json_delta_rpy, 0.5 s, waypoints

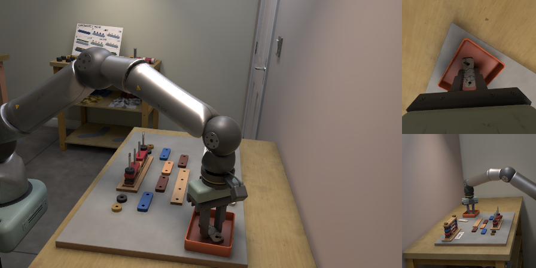R -155 -609 35, 0 0 -100, -53 85 0, 25. Base. Camera -752 -579 501, 93 2 -38, 5 -99 8

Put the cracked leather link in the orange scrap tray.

{"arm": {"position": {"x": 0.0, "y": 0.1, "z": -0.9}, "grip": 0.34}, "base": {"forward": 0.1, "left": 0.0, "turn_left": 0.0}}
